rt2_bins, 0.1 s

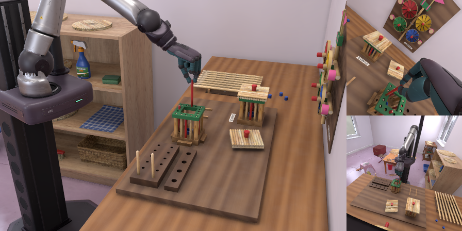R 507 305 227, 12 8 -99, 88 46 14, 0, tips 14 36 124, 16 55 126, 6 45 64, -10 42 58, -21 41 52. Base. Camera 1224 -633 684, -58 68 -45, 76 65 0

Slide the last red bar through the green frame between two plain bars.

0 128 128 115 128 128 128 255 128 128 128 128 128 128 128 128 128 128 128 128 128 128 128 128 128 128
